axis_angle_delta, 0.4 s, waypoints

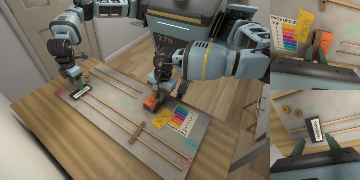R 607 -277 79, -1 -3 -100, 1 100 -3, 69. L 434 107 75, 1 1 -100, -3 -100 -1, 16. Base. Camera 833 277 561, -55 -43 -72, -60 80 -2

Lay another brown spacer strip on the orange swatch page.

right position: 0.0 0.0 0.0
left position: 0.0 0.0 0.0; rotation: 0.05 -0.03 1.00 0.5; gripper: 3.1
base: 0.0 0.0 0.0
